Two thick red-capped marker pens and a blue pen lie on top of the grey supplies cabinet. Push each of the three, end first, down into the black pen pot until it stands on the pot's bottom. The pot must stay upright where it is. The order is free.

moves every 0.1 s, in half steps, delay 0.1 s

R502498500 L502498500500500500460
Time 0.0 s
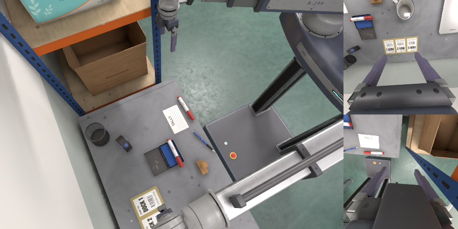C569 R503686398500600500455500589080e529623397 L506686236500600500545500411080e529623248

R507498505 L504498515506490503500
R516498515 L507496537517472507500
R527498524 L513492563529452510500
R536498532 L517486579539440510500
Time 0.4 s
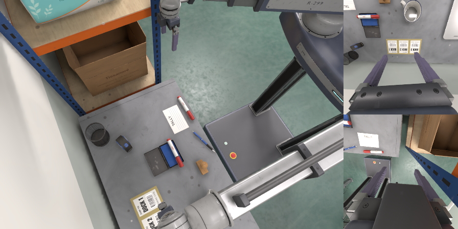C569 R506686400500600500455500589080e531623399 L507686243495599510560511421068e533623248

R543498539 L519478592546432507500
R546498541 L516470593550432503500
R548498544 L518462596553432498500
R546498543 L518454596556434492500
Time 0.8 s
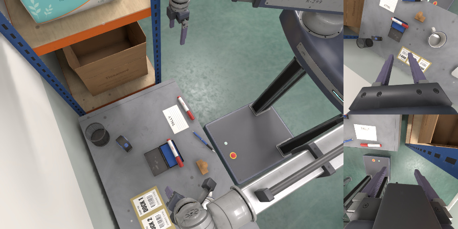C569 R515686408500600500455500589080e540623406 L511680262482591537588532465040e544623251

R544498543 L518446594558436488500
R542498541 L516438593561440485500
R537498534 L517432591564444479500
R532498529 L517428591564448475500
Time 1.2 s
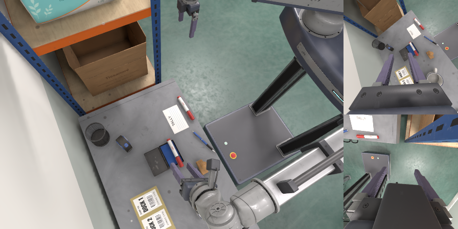C569 R524686416500600500455500589080e548623412 L514669281470573561595525517040e555623255

R525498522 L517432579558458476500
R518498515 L513444563545470480500
R511498510 L509462538530482488500
hold
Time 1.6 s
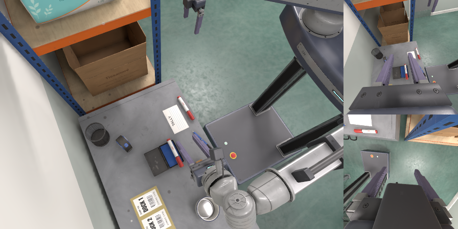C569 R528686420500600500455500589080e552623414 L517658294463556574590501544040e562623260

L500494502504498499500
hold
L500498498
hold
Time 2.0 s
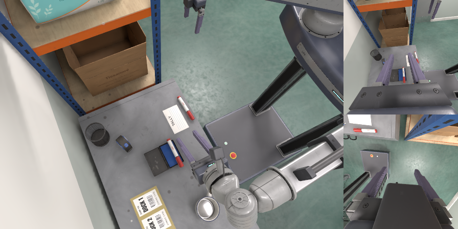C569 R528686420500600500455500589080e552623414 L517658294463555575590500544040e562623260

hold
hold
R500498498 L502498498
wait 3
R502500500 L502500500
R502506500 L502506500
R502514500e500516500 L500514500e500516500
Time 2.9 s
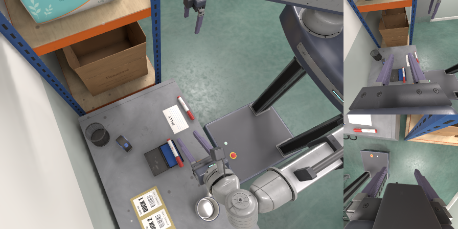C569 R528686420500600500455500589080e552624414 L517658294463555575590500544040e563624260

R500522498e500524500 L500522500e500524500
R500530498e500532500 L500530498e500532500
R500538498e500540500 L500538498e502540500
R500544500e500544500 L500544498e500544500
